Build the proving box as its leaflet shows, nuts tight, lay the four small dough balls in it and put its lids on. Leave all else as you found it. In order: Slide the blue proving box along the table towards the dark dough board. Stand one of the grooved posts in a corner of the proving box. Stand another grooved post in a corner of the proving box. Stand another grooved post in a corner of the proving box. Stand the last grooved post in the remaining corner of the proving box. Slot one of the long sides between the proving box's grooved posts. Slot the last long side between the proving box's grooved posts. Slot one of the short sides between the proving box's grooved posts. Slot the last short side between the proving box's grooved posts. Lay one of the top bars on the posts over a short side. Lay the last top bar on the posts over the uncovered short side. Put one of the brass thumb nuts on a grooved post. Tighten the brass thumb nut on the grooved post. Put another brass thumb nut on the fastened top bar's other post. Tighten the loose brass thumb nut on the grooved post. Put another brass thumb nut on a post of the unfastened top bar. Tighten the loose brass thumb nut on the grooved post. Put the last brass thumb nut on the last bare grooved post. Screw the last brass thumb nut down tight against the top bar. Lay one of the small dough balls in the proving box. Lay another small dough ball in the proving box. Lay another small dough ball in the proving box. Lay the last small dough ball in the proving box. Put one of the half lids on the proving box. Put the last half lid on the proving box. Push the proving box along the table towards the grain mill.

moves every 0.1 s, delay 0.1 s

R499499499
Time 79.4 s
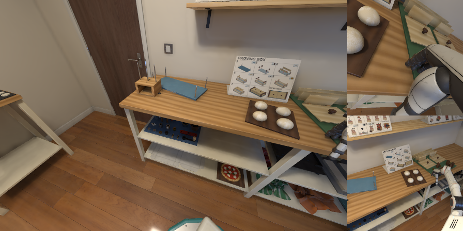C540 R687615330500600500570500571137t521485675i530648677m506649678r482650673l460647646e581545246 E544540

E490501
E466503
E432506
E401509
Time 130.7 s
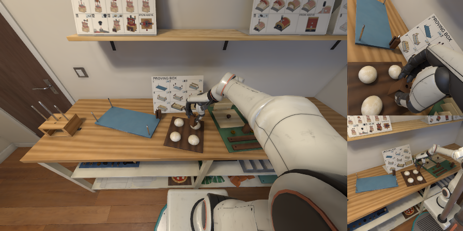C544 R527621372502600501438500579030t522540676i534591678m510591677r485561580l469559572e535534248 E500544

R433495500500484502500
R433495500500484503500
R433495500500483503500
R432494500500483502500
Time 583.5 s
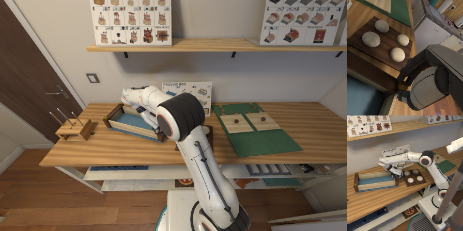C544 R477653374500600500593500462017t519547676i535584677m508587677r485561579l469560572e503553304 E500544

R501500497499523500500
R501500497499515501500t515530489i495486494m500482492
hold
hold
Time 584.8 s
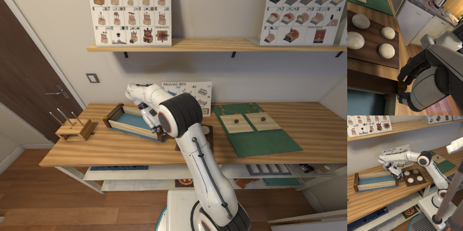C544 R477653373500600500580500440024t517544676i535588678m509591678r485561579l469560572e503556308 E500544

Rt503496501i499506500m500502500r500497508l501498505
R502498499t503498500i499503500r500498505l502497508
R502490499t502499500r501496506
R501480499r501498505l500500504
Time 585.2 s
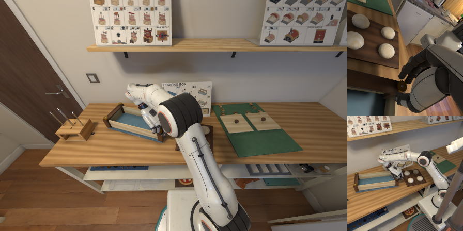C544 R477653373500600500580500440034t519539677i534594678m509594678r486558585l469558577e503556308 E500544

R501473499l500500503
R501471499r500500503
R501474499r499501502
R501482499r499501502l501499501
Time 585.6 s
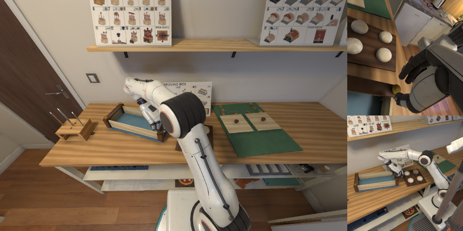C544 R477643373499600500580501440035t521538676i533594678m509594678r487556591l469556584e505554306 E500544

R501492499
Rr500501501
hold
hold
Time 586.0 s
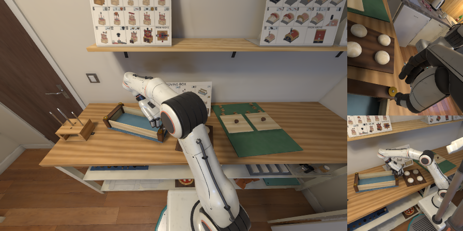C544 R477638373500600500580500440035t521538676i533594678m509594678r486557593l470555585e505553305 E500544

B500501500
B500508500
B500520500
B500535499
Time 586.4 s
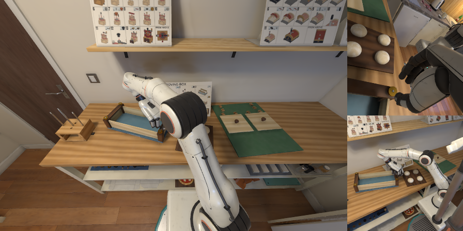C544 R477638373500600500580500440035t521538676i533594678m509594678r486557594l470555585e505553305 E500544

B500547499
B500555499
B500558499
B500560499
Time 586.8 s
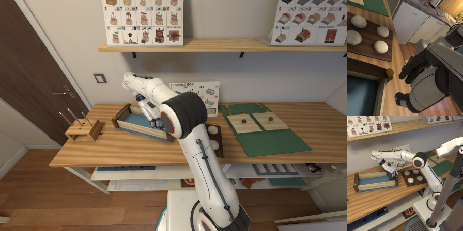C544 R477638373499600500580500440035t521538676i533594678m509594678r486557594l470555585e505553305 E500544

B499555500
B499548500
B500537499
B500522499
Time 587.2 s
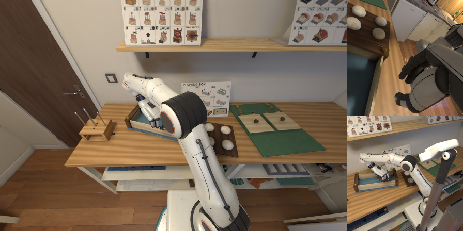C544 R478638373500600500580500440035t521538676i533594678m509594678r486557594l470555585e506553305 E500544

B500509500
hold
hold
hold
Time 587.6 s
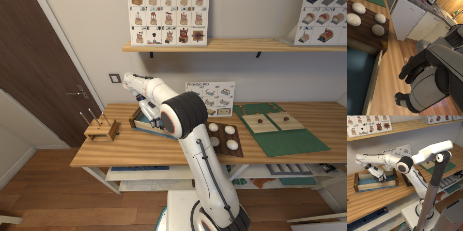C544 R478638373500600500580500440035t521538676i533594678m509594678r486557594l470555585e506553305 E500544

R502500499t500499500i500501500m500501500
R512501498500501500500t500493500i500507500m500507500
R524502498500503500500t500488500i500512500m500512500
R537504498500505500500t501484500i500516500m500516500
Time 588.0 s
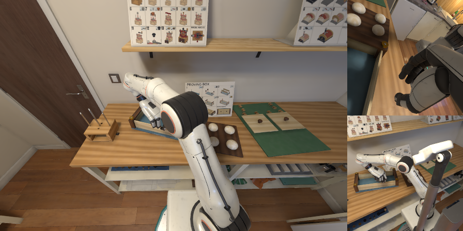C544 R479639373500600500580500440039t521536676i533597678m509596678r486557594l470555585e507553305 E500544

R548507497500506500500t501483500i500517500m500517500
R556509497500506500500t500486500i500513500m500514500
R561509496500507499500
R562509496499508499500i500503500
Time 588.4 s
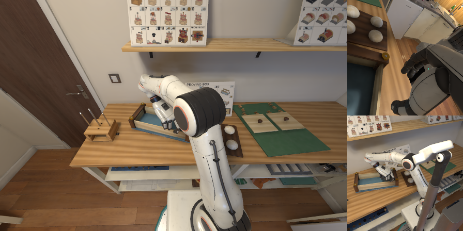C544 R498642372499600500575501433080t521516677i534617678m509617678r486557594l470555585e515547302 E500544

R561509496499508499500
R562509497499508499500
R563509496500507498500
R563510496500507498500
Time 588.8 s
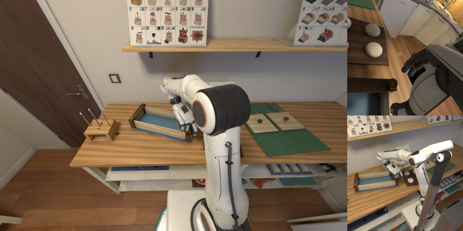C544 R524647370499600500566500425086t521513676i534620678m509620678r486557594l470555585e526544300 E500544

R563510496499508498500
R562510497499508499500
R560511497500507498500
R554514497500506498500
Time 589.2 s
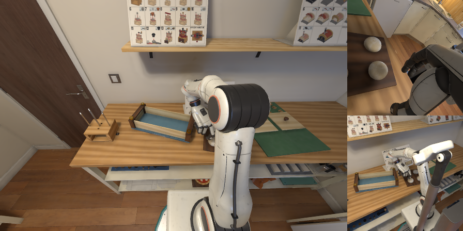C544 R548651369500600499558499419086t521513676i534620678m509620678r486557594l470555585e534543300 E500544

R545517498500505498500
R526519499
R509519499500501499500
R501511499
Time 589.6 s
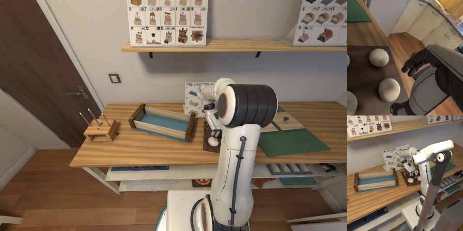C544 R569659367500600499551499414086t521513676i534620678m509620678r486557594l470555585e540545304 E500544

R500504499500500499500
hold
hold
hold
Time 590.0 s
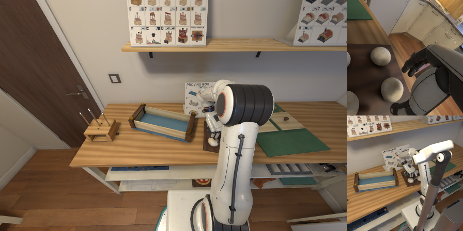C544 R570662367501600498551498414086t521513676i534620678m509620678r486557594l470555585e541546305 E500544

R503508499
R506517498
R505526498500501500500
R502528499
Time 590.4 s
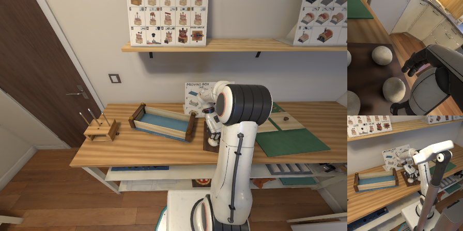C544 R571666367501600498551498414086t521513676i534620678m509620678r486557594l470555585e541547307 E500544

R501523499
R500515499
R500507498
R500502499
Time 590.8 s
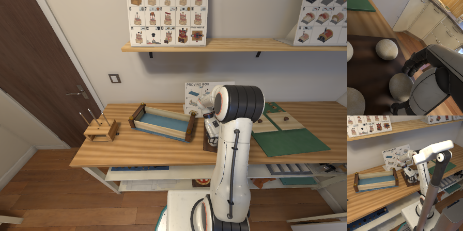C544 R571676367501600498550498413086t521513676i534620678m509620678r486557594l470555585e542551312 E500544

hold
Rt500504500i500497500m500497500
Rt500510500i500491500m500492500
Rt500513500i500488500m500488500
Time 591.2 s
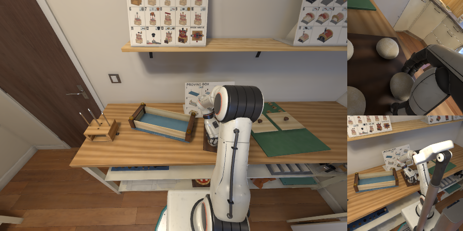C544 R571677367501600498550498413085t521513676i534619678m509620678r486557594l470555585e542551312 E500544

Rt500511500i500489500m500489500
Rt500503500i500498500m500498500l500500499
Rt501510499i500495500m500496499r500501496l500501497
Rt501517497i499492499m500492498r500500496l501500496
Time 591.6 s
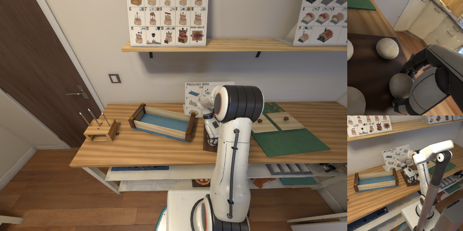C544 R571677367501600499550498413064t521524677i534609678m509610678r486557593l470555584e542551312 E500544

Rt501517497i499490499r500500496l501501496
Rt501515497i499490498m500491498r500500496l501501496
Rt501511499i500492499r500500496
Rt500506500i500495500m500495500r500501496l501501497
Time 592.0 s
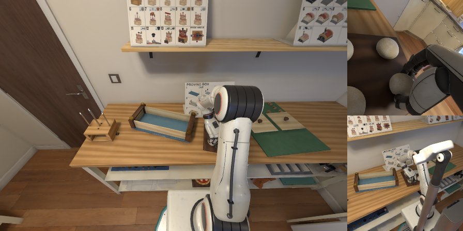C544 R571677367501600499550498413047t522535675i533603677m509604677r486557587l470557579e542551312 E500544

Rt500503500i500497500r500501496l500501497
Rt500502500r500501496l500501497
Rt500502500r499501497l500501497
Rt500502500i500498500m500498500r499502499l500500499
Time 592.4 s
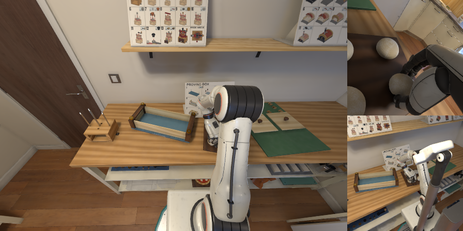C544 R571677367501600499550498413048t522533676i534602678m509602678r486558583l470558575e542551312 E500544

R500492499t500501500r500501502l500499502
R500480499r500500504l501499504
R500466499i500498500r500499505l501499505
R500453499t500502500r500499505l501499504
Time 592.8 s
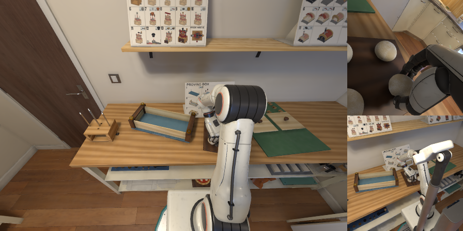C544 R571671367501600499550498414051t521530677i534602678m509602678r486559585l470557577e542549310 E500544

R496447501500498500500m500499500l500499503
R488447504499495499500r500499503l500499502
R473457510499490499500l500500502
R456474517499483500500
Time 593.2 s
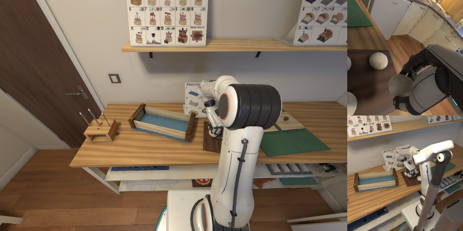C544 R567649369501600499555499416052t521530677i534602678m509603678r486558590l469556581e540544301 E500544

R444489521499479500500r500500501
R439497523500477500500r500500501l501500501
R437500524500476500500
R437501524500476500500
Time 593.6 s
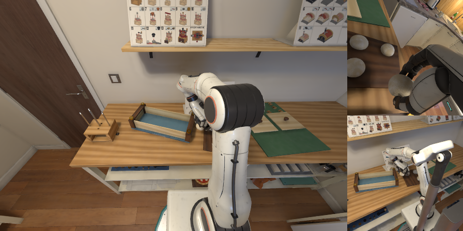C544 R544645378502600498578498438052t521530677i534602678m509603678r486557591l470556583e531544300 E500544

R437501524501476501500
R439501523501476502500
R439500523501476502500
R439500524501476501500r500500501
